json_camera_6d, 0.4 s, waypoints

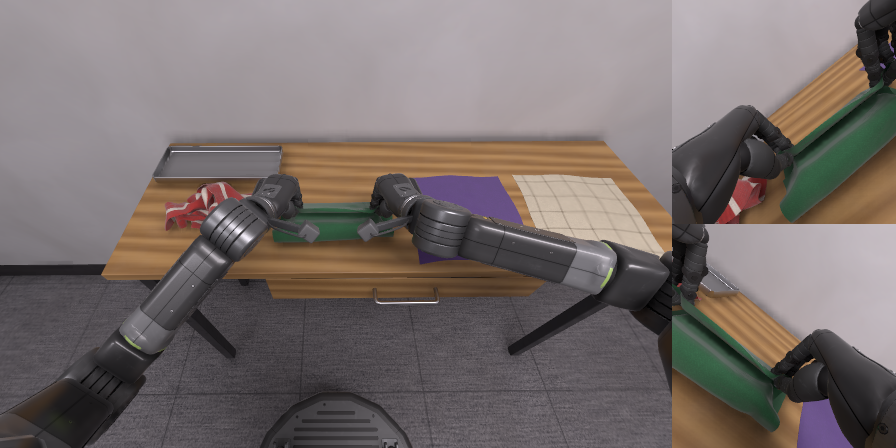R 91 -35 645, -13 29 95, -19 -95 26, 0, tips 15 42 124, 25 50 126, 5 53 125, -13 48 121, -28 49 109. L -86 -33 638, 13 29 95, -18 95 -26, 0, tips 14 -41 124, 22 -51 126, 5 -52 124, -12 -47 122, -28 -49 109. Base. Head 0 50. Camera 1378, 0 -61 -79
{"right": {"position": [0.091, -0.035, 0.645], "rotation": [-0.973, 0.144, -0.181, -0.189, -0.947, 0.261], "gripper": 0.000, "thumb": [0.015, 0.042, 0.124], "index": [0.025, 0.050, 0.126], "middle": [0.005, 0.053, 0.125], "ring": [-0.013, 0.048, 0.121], "little": [-0.028, 0.049, 0.109]}, "left": {"position": [-0.086, -0.033, 0.638], "rotation": [0.976, 0.137, -0.172, -0.179, 0.948, -0.262], "gripper": 0.000, "thumb": [0.014, -0.041, 0.124], "index": [0.022, -0.051, 0.126], "middle": [0.005, -0.052, 0.124], "ring": [-0.012, -0.047, 0.122], "little": [-0.028, -0.049, 0.109]}, "base": [0.000, 0.000, 0.000], "head": [0.000, 0.872]}

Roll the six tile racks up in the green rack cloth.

{"right": {"position": [0.092, -0.023, 0.650], "rotation": [-0.973, 0.146, -0.181, -0.185, -0.957, 0.225], "gripper": 0.000, "thumb": [0.018, 0.069, 0.111], "index": [0.019, 0.035, 0.118], "middle": [0.005, 0.046, 0.121], "ring": [-0.013, 0.047, 0.121], "little": [-0.027, 0.049, 0.109]}, "left": {"position": [-0.087, -0.019, 0.643], "rotation": [0.976, 0.137, -0.171, -0.174, 0.958, -0.226], "gripper": 0.000, "thumb": [0.018, -0.069, 0.111], "index": [0.020, -0.033, 0.118], "middle": [0.005, -0.046, 0.121], "ring": [-0.012, -0.047, 0.122], "little": [-0.028, -0.049, 0.109]}, "base": [0.000, 0.000, 0.000], "head": [0.001, 0.872]}
